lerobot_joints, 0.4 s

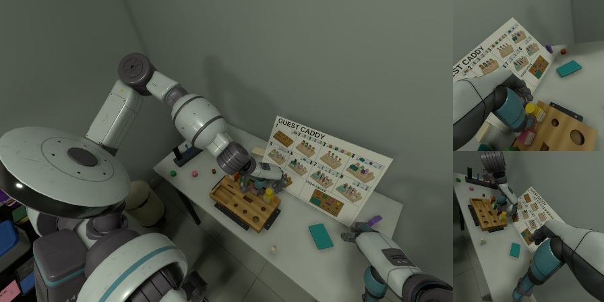R joints 25 69 60 116 103 -106 -14, 454 -565 1065, 0 0 -100, 83 56 0, 119, tips 21 -14 152, 30 130 154, 6 130 155. L joints 156 8 -111 115 71 -52 84, 590 -244 912, -1 -1 -100, -82 57 0, 36, tips 21 -30 153, 34 -86 155, 9 -86 154. Torso joints 279. Camera 221 -454 1634, 45 50 -74, 63 -76 -13
{"right_j1.pos": 25.2, "right_j2.pos": 69.1, "right_j3.pos": 59.6, "right_j4.pos": 115.5, "right_j5.pos": 102.6, "right_j6.pos": -105.8, "right_j7.pos": -14.0, "right_grip.pos": 100, "right_thumb_x.pos": 21.3, "right_thumb_y.pos": -13.6, "right_thumb_z.pos": 151.9, "right_index_x.pos": 29.9, "right_index_y.pos": 129.6, "right_index_z.pos": 153.6, "right_middle_x.pos": 5.8, "right_middle_y.pos": 130.3, "right_middle_z.pos": 154.5, "left_j1.pos": 156.0, "left_j2.pos": 8.2, "left_j3.pos": -110.9, "left_j4.pos": 115.2, "left_j5.pos": 71.0, "left_j6.pos": -52.4, "left_j7.pos": 84.3, "left_grip.pos": 30, "left_thumb_x.pos": 21.3, "left_thumb_y.pos": -29.7, "left_thumb_z.pos": 153.0, "left_index_x.pos": 33.8, "left_index_y.pos": -86.3, "left_index_z.pos": 154.5, "left_middle_x.pos": 9.1, "left_middle_y.pos": -86.2, "left_middle_z.pos": 154.4, "t1.pos": 278.9}

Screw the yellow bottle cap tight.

{"right_j1.pos": 25.1, "right_j2.pos": 69.2, "right_j3.pos": 59.3, "right_j4.pos": 115.6, "right_j5.pos": 102.5, "right_j6.pos": -105.5, "right_j7.pos": -14.0, "right_grip.pos": 100, "right_thumb_x.pos": 21.2, "right_thumb_y.pos": -13.5, "right_thumb_z.pos": 151.9, "right_index_x.pos": 30.0, "right_index_y.pos": 129.5, "right_index_z.pos": 153.6, "right_middle_x.pos": 5.7, "right_middle_y.pos": 130.2, "right_middle_z.pos": 154.5, "left_j1.pos": 150.8, "left_j2.pos": -0.6, "left_j3.pos": -104.1, "left_j4.pos": 109.7, "left_j5.pos": 75.9, "left_j6.pos": -86.0, "left_j7.pos": 119.7, "left_grip.pos": 30, "left_thumb_x.pos": 21.2, "left_thumb_y.pos": -30.2, "left_thumb_z.pos": 152.6, "left_index_x.pos": 33.8, "left_index_y.pos": -86.3, "left_index_z.pos": 154.5, "left_middle_x.pos": 9.0, "left_middle_y.pos": -86.9, "left_middle_z.pos": 154.4, "t1.pos": 279.6}
